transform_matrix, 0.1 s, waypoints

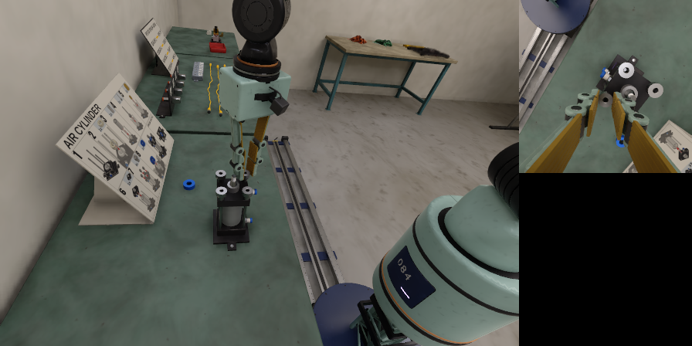R 577 -222 1037, 0 -1 -100, 90 44 -1, 25. Camera 660 254 1433, -19 -74 -64, -98 14 12
matrix: -0.438 0.899 -0.004 0.577 0.899 0.438 -0.006 -0.222 -0.004 -0.006 -1.000 1.037; gripper: 0.025

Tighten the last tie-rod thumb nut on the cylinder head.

matrix: 0.197 0.980 -0.007 0.577 0.980 -0.197 -0.003 -0.223 -0.004 -0.006 -1.000 1.038; gripper: 0.016
